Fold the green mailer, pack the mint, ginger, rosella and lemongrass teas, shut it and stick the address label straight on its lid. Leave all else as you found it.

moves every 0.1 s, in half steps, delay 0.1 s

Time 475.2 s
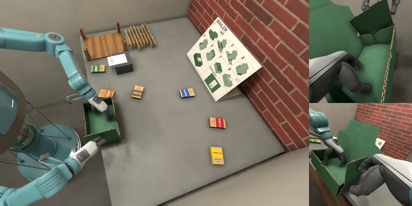C560 R442682298496590544578476557055t516511624i521582625m504582625e366679244 L439705345496599483408503539056t515489624i521418625m504417625e377653423

R503502501i500502500 Lm500496503
R500502506499488498500
R494502513498474494500
R492500513499464490500
R492500513498462488500
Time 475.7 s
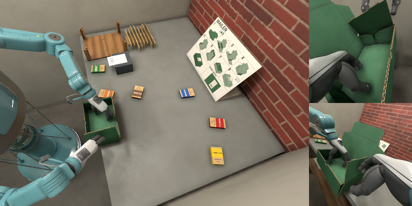C560 R441682300493591542567473569056t516511624i521583625m504582625e369677244 L439705345496599483408503539056t515489625i521418625m504418626e377653423

R496500512499462490500 Lt499499500m499496502
R498500511499462490500
R500502513497462491500i501500500
R505506513496464489500i501500500 Lt500499499
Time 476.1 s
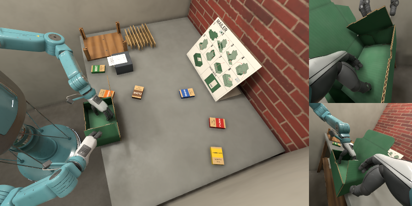C560 R440682302490592538544470585056t516511624i521583625m504582625e374673245 L439705345496599484408503539056t515489625i521418625m504417626e377653423

R509510520494464487500i501500500
R511516526489466487500
R514518529487466486500
R517522530486466484500
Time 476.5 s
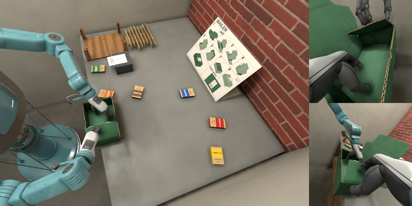C560 R441684306490595530518472594055t516511624i522580625m504582625e382669250 L439705345496599483408503539055t515488624i521418625m504417625e377653423

R517526526488466483500i500503500
R520530521490466484500t500501500i500501500m500499500
R522534514491466486500t500504500i499497500 Lt500500501m500496502
R523538511492466488500t500508500i499493500m500499500 Lt500501501
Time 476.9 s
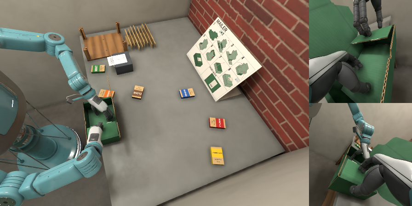C560 R445690310495598521491479597054t516512624i521581625m504581625e389663257 L439705345497599483408503539055t515488624i521418625m504417625e377653423

R520546504491470492500t500515499i499489499m500496500
R521552493492476494500t501520497i500486498m500493499
R516544492488484496500t501513498i500490499
R509528501482494496500t500501500i500497500m500498500
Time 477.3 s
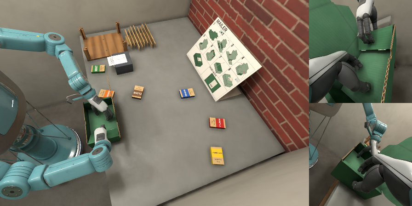C560 R449699310496599514472486595029t516529623i521570624m504575624e394657263 L439705345496599484408503539055t515487625i521418625m504417625e377653422

R504516507479500494500t499500501i500495500m500496501 Lt500502500
R504516505479500494500t499502500i500494499m500496500
R503516503484500495500t500506499i500493499m500495500 Lt500503500
R503516501489502498500t500508498i499493499m500495499
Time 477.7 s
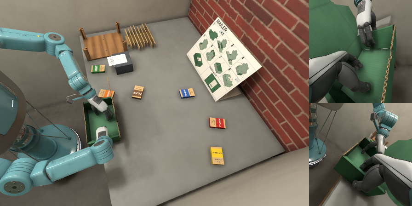C560 R449701310500600500471500596025t516528623i521566624m504571625e394657265 L439705345496599483408503539055t515488625i521418625m504417625e377653422

R503514501493502498500t501509498i499494499m500496499
R503514501495500498500t501510498i500494499m500496499
R503514501495500498500t501511498i500493499m500497500 Lt499503500
Rt501512497i500491498m500497500
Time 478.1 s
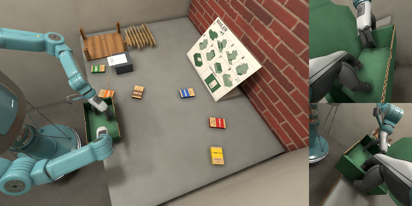C560 R449702310502600495472505596021t516530623i521565624m504567624e394657265 L439705345496599484408503539055t515488625i521418625m504417625e377653422

Rt501514496m500497499 Lt499504500
R502514499t501515496i499490498m500497499 Lm500497502
Rt501516495m500497499
Rt501517495i499489497m500496499
R503516497
R504516494501500502500t501519494i500488497 Lt500503500
R504514492506500504500
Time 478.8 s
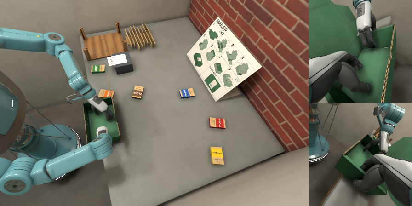C560 R449702310502600496471505596020t516530623i521565624m504566624e394657265 L439705345496599483408503539056t515489624i521418625m504417625e377653422

R505512490510500505500t501520493i500487496m500495499 Lm500498502
R505512490512502504500t501520493i499485495m500494498
R505510490514502504500
R505508490514500504500t501520493i499483494m500492497
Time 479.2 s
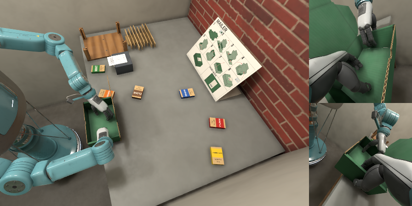C560 R450702309499600505472495596019t516533623i521566625m504567625e394657265 L439705345496599483408503539056t515489624i521418625m504417625e377653422

R505506490512500504500
R505506490512500504500
R504504492512502504500
Rt501517494i499481494m500490497
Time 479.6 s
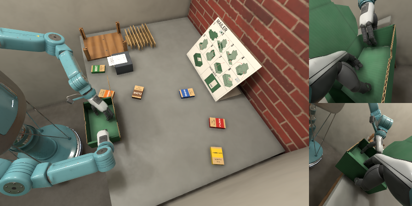C560 R450702308496599513472486595011t516538621i521563624m504564624e394657264 L439705345496599483408503539057t515490624i521418625m504418625e377653422

R502502499504500501500 Lm499497502
hold
Rt502516494i500486495 Lt500501500
Rt502515494i500487495 Lt501501500
R501500502498500501500t501507498i500494498m500498500
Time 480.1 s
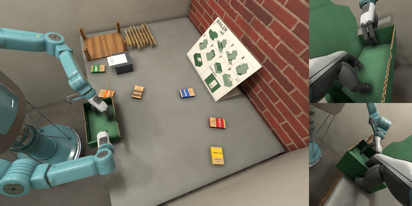C560 R450702308496599515472484595004t515539622i521558624m504559623e394657264 L439705345496599484408503539057t515490624i521418625m504418625e377653422

R501500504496500499500t500501500i499500500m500499500 Lt501500500
R501498504494500500500t500500499i499500500m500501500
R499498504494500500500t500502499i500498499m500499499 Lm500497502
R499478504493500498500t500502499i500499499m500500499
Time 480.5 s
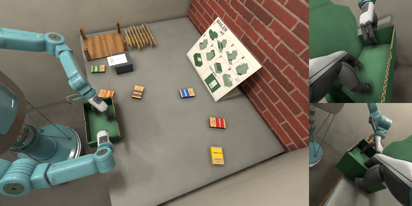C560 R450702308496599511472488595008t515536622i520559624m504560623e394657264 L439705345496599483408503539057t515490624i521418625m504418625e377653423

R501448504490500497500t500501500i500501500m500501500
R502424495488500496500t500499499i500506500m500505500 Lt501499500
R502416482484500495500t500499499
R505450477t500498499i500503500
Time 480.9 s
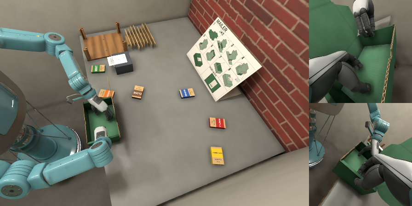C560 R450688307500600502472498596012t515535622i520563624m504563623e396654261 L439705345496599483408503539057t515489624i521418625m504417625e377653423

R507500478496500499500t500496501i500502501m500502501
R506534487t500494502i500503501m500503502 Lt501499500
R502542495t500493502i501503501m500503502
R501536497i501504501
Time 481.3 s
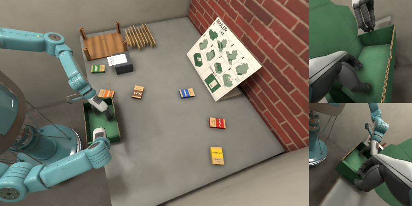C560 R450688304501600501472499596019t515530623i521563623m504565624e396653260 L439705345496599483408503539056t515489624i521418625m504417625e377653423

R503536497t500497501i501505502m500503501
Ri500507503m500504502
Ri500508503m500505502 Lm499499502
Ri500509503m500506502
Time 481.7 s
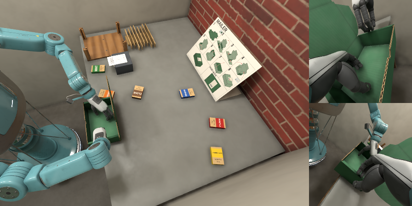C560 R450688304500600502472498596022t515527624i521563623m504565624e396653261 L439705345496599483408503539056t515488624i521418625m504416625e377653422

Ri500510504m500506503 Lm499500502
Ri500511504m500506503
Rm500506503 Lm500500502
Ri500511503m500506502
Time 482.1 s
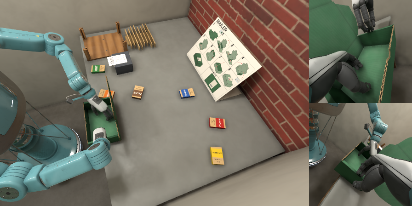C560 R450688304500600503472497596024t515527624i521564625m504567625e396653261 L439705345496599483408503539056t515488624i521418625m504417625e377653422

Ri500512503 Lm500500502
hold
Ri500513503 Lt501500501m500501502
hold
